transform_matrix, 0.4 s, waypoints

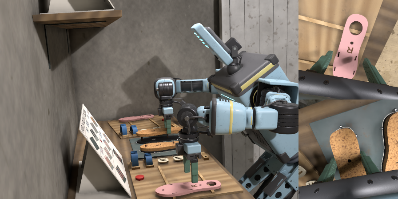R 465 -96 63, 0 0 -100, 4 100 0, 58. L 508 487 69, 0 0 -100, -2 100 0, 78. Base. Camera 793 1574 559, -14 -97 -19, -99 16 -6
right matrix: -0.999 0.044 0.000 0.465 0.044 0.999 -0.005 -0.096 -0.001 -0.005 -1.000 0.063; gripper: 0.058
left matrix: -1.000 -0.017 -0.005 0.508 -0.017 1.000 0.001 0.487 0.005 0.001 -1.000 0.069; gripper: 0.078
base: 0.000 0.000 0.000

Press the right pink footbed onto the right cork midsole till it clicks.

right matrix: -0.999 0.043 0.001 0.465 0.043 0.999 -0.005 -0.097 -0.002 -0.005 -1.000 0.056; gripper: 0.052
left matrix: -1.000 -0.017 -0.004 0.508 -0.017 1.000 0.001 0.487 0.004 0.001 -1.000 0.049
